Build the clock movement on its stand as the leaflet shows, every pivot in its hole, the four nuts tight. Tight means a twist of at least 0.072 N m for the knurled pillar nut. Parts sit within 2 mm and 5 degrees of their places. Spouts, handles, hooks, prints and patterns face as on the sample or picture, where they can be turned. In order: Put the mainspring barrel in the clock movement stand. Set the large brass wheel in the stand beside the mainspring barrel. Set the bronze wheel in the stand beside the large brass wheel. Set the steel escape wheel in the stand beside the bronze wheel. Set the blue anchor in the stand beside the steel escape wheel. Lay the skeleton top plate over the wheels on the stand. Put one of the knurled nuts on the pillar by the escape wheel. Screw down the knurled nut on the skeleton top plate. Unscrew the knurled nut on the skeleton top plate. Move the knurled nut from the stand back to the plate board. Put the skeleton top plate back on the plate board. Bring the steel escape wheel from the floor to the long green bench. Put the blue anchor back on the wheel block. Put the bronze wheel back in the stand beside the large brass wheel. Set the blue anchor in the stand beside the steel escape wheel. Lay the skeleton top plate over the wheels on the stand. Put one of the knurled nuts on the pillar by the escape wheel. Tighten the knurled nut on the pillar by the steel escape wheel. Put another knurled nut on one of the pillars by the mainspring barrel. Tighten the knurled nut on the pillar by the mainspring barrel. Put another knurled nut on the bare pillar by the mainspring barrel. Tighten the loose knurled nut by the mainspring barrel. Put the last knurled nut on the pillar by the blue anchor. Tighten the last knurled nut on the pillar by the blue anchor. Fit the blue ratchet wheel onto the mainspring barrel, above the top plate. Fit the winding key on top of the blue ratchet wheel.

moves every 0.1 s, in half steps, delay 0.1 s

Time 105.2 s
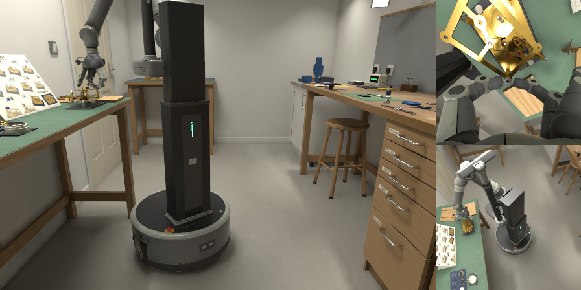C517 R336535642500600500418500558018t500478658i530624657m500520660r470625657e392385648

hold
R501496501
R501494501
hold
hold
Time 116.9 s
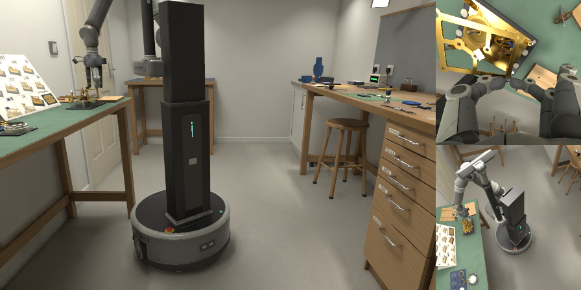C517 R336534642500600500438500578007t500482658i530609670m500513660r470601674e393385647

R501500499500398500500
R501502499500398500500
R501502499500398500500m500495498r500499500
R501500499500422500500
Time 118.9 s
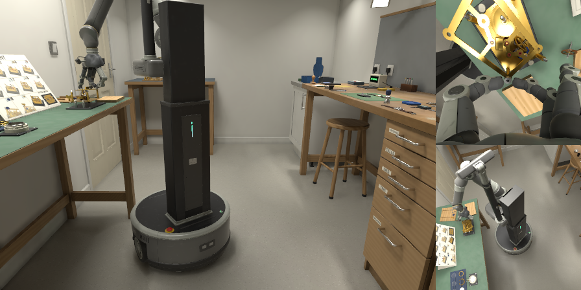C517 R336534642500600500428500570016t500479657i530609670m500519660r470601673e393385648

R501500501499602501500i500510493r500518488
R501500501500602500500i500510492r500516489
R503500500500600500500i500509493r500511491
R501500499500600500500i500506494r500507494
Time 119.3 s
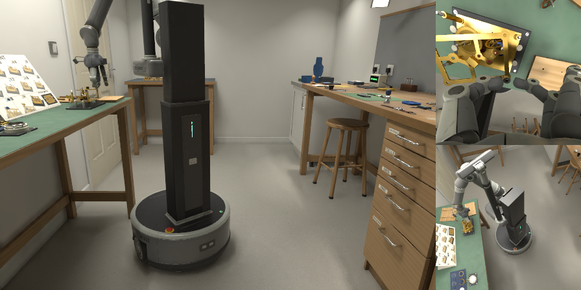C517 R336534642500600500499500600018t500478657i530621661m500520660r470620661e394384642

R501500499500602500500i500504496
R501500499500602500500i500505496r500503498
R501500499500600500500i500503497
R503500500500600500500i500504496
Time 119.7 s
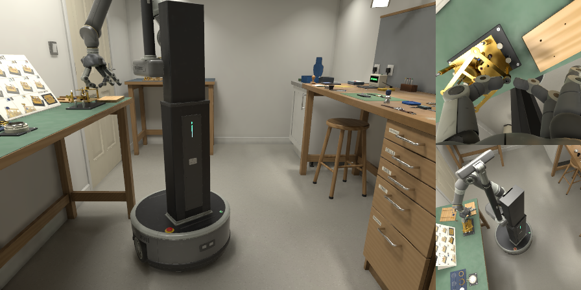C517 R336534642500600500570500571018t500478657i530623659m500520660r470625656e394385637

R503500500500578500500i500502498
R500500500500536500500
hold
hold
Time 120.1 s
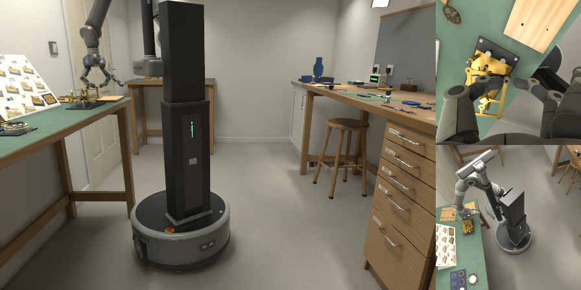C517 R336534642500600500591500542018t500478657i530625657m500520660r470625657e394385634

hold
R500500500500500500500t500505501m500495500
hold
Rm500495500
Rt500498500m500495500
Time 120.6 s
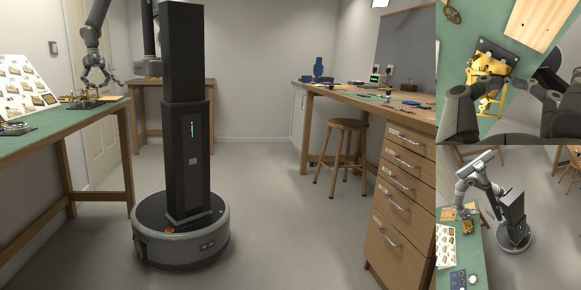C517 R336534642500600500591500542011t500481658i530625657m500516660r470625657e394385634

Rm500495500
Rt500501499i500499501m500498499
Rt500504498i500495505m500497497r500497503
Rt500505498i500493506r500493506
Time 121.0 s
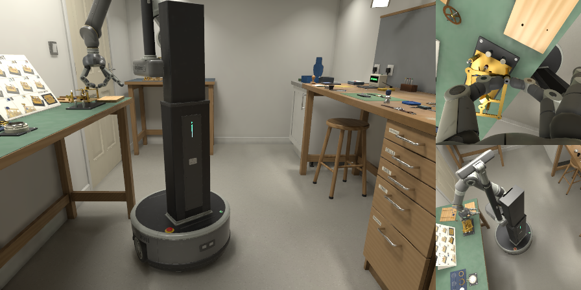C517 R336534642500600500591500542009t500480658i530624657m500513660r470625657e394385634

R500500500500476500500t500505498i500493506m500496498r500491508
R501500501500434500500i500492506r500492506
R501500501500406500500i500492506r500493505
R501500501500398500500t500503499i500492506r500496503
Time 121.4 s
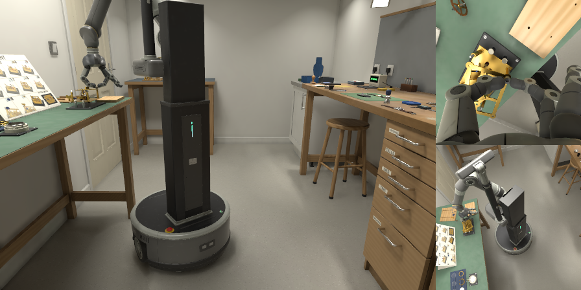C517 R336534642500600500572500569007t500482658i530615665m500512659r470613667e394385637

R501502501500398500500i500492505
R500502500500398500500
R500502500500398500500
R500502500500398500500i500496502r500501499
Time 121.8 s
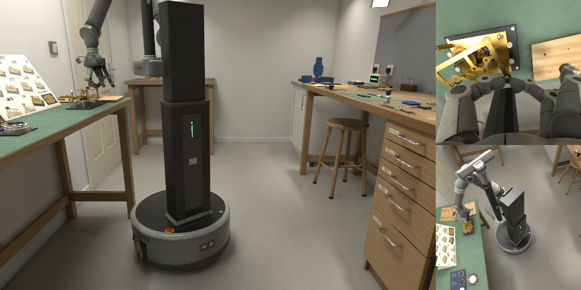C517 R336534642500600500501500600007t500482658i530606671m500513660r470610669e394384643

R500502500500400500500i500495502
R500502500500398500500
R501502499500398500500i500497502
R501502499500398500500
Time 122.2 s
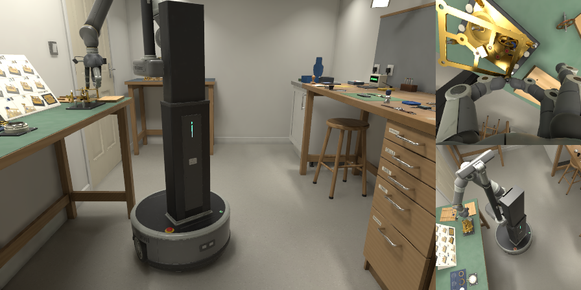C517 R336534642500600500430500571007t500482658i530601673m500513660r470606671e393385648

R501502499500398500500
R501502499500400500500
R501500501500422500500
R501498501500464500500
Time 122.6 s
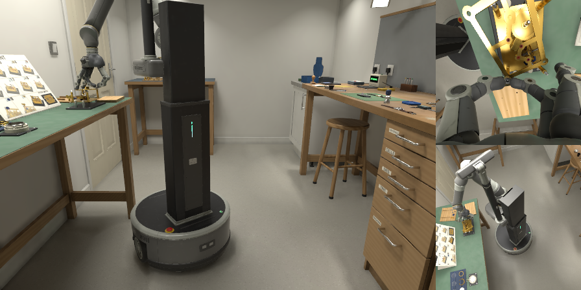C517 R335534641500600500400500503007t500482658i530600674m500513660r470606671e393385653

hold
R501498499
hold
R500498500500500500500
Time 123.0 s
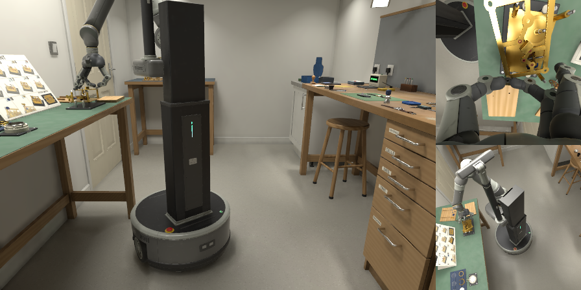C517 R336533641500600500400500495007t500482658i530600674m500513660r470606671e394385654

hold
hold
R501502501m500496498r500504498
R501504501500508500500t500501500m500499500r500501499
R501504501500544500500t500499500m500501500r500499500
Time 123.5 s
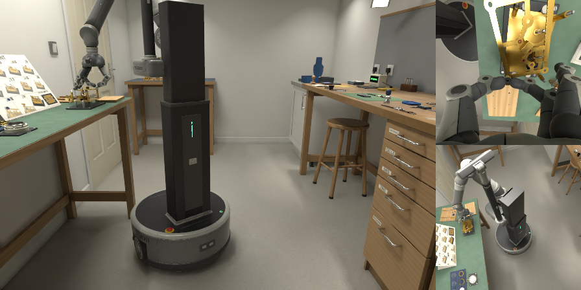C517 R336533641500600500400500496007t500482658i530600674m500513660r470608671e393385653

R501504501500582500500t500497500m500502500r500498502
R501504501500600500500t500496500m500504500r500496503
R501502501500602500500t500496500m500504500
R501500501500602500500t500498500r500499501
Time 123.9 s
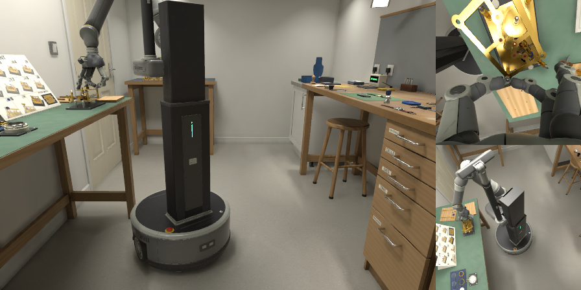C517 R336534642500600500416500554013t500480658i530600674m500516660r470605672e393385648

R503500500500602500500i500511493m500503500r500510493
R501500499500602500500i500516490r500508494
R500500500500602500500i500516489r500514490
R500500500500600500500i500514490r500510492
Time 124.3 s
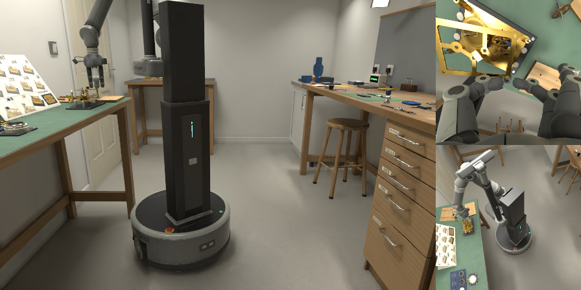C517 R336534642500600500480500598017t500478658i530612667m500519660r470608670e393384643

R503500500500600500500i500509492
R503500500500602500500i500506495r500505496
R501500499500602500500i500502498r500513489
R501500499500600500500
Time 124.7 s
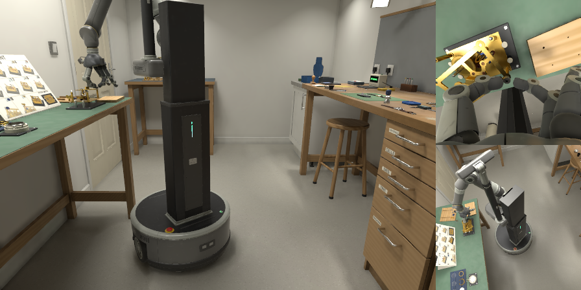C517 R336534642501600500555500583018t500478658i530621660m500519660r470614666e394385638

R500500500501594501500i500504496r500508493
R500500500501558501500i500504496
R501500499500518500500
R501500501i500505496
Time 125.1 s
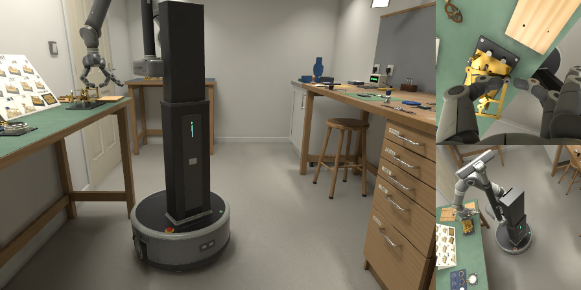C517 R336534642500600500591500542018t500478658i530622660m500519660r470625657e394385634

hold
Rt500504500i500502498m500496500
Rt500505500m500495500
Rt500501500
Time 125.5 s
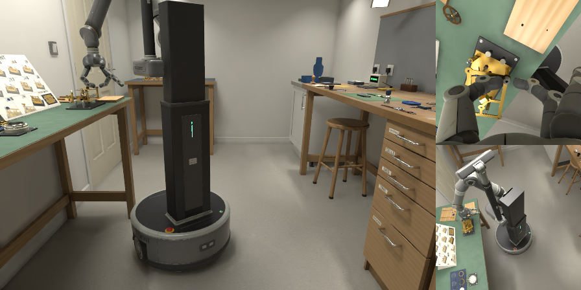C517 R336534642500600500591500542015t500480658i530625657m500518660r470625657e394385634

Rt500499500m500495500
Rm500495500
Rm500495500
Rt500502499m500499499
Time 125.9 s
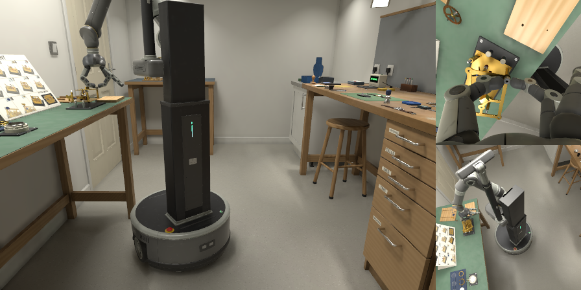C517 R337534642500600500591500542010t500479658i530625657m500512660r470625657e394385634

Rt500504499i500495504m500497498r500496503
R499500499500494500500t500504498i500493506r500493506
R500500500500458500500t500504499i500493506m500496498r500493506
R500500500500418500500i500492506m500495498r500492506
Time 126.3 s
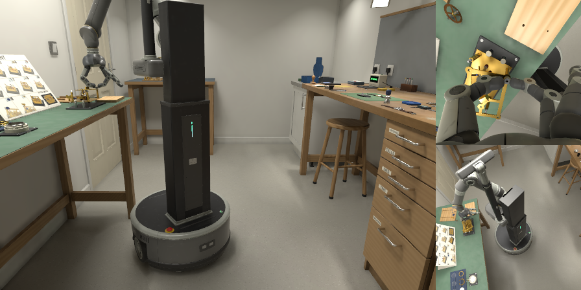C517 R336534642500600500584500555008t500481657i530619662m500512660r470619662e394385635

R499500501500400500500i500492506r500492506
R499502501500396500500i500492506r500492506
R499502501500396500500i500492505r500492505
R499504501500398500500
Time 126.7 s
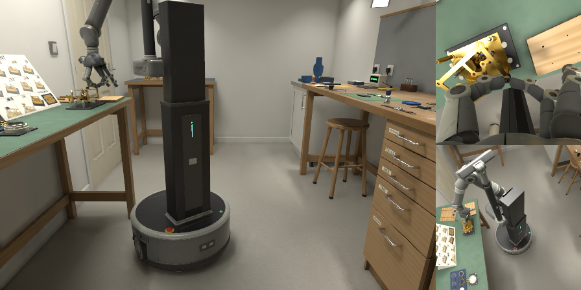C517 R336534642500600500521500598007t500481658i530609669m500512660r470609669e394384641

R499504499500398500500i500496503r500496502
R499502499500398500500i500495503r500495503
R499502499500396500500
R499504499500396500500i500499500r500496502
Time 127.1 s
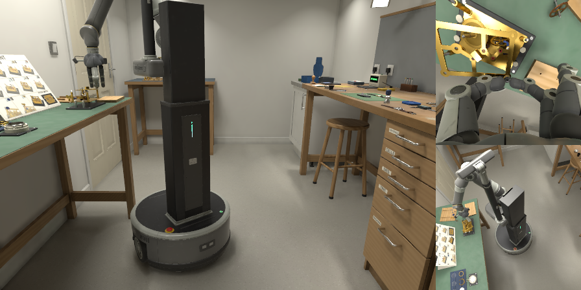C517 R336534642500600500446500584007t500481658i530602673m500512660r470603673e394384646

R500504497500398500500i500499500
R499502496501398499500
R500502494501398499500i500497501r500499500
R501502496500404500500
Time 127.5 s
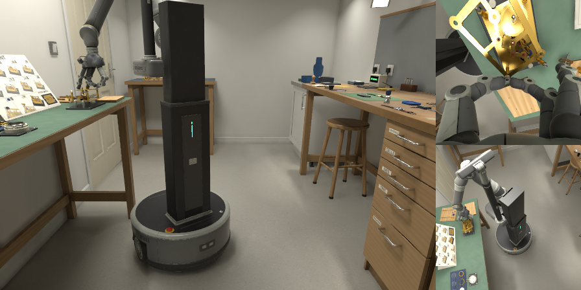C517 R335534642500600500402500521007t500482658i530601673m500512660r470600674e393385652

R503502497500442500500
R504500499500480500500
R504498499
hold
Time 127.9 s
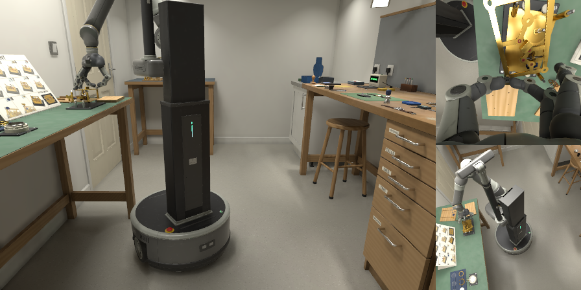C517 R335533642499600500400499494007t500482658i530599674m500513660r470600674e394385653

Rm500494497
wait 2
R501494499
R501488499
R503484500m500494496
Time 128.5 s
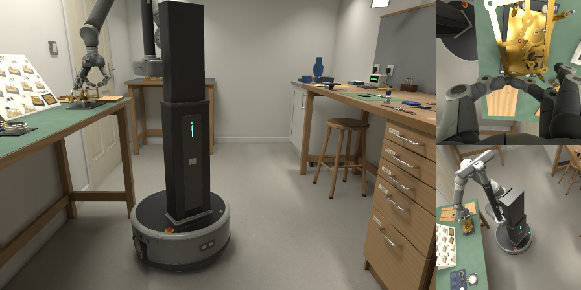C517 R335533642500600500400500494007t500482658i530599674m500513661r470600674e395384653

R503486500t500503499m500496498
R500492500m500498500
Rt500504501i500525483m500499503r500525483
Rt500504501
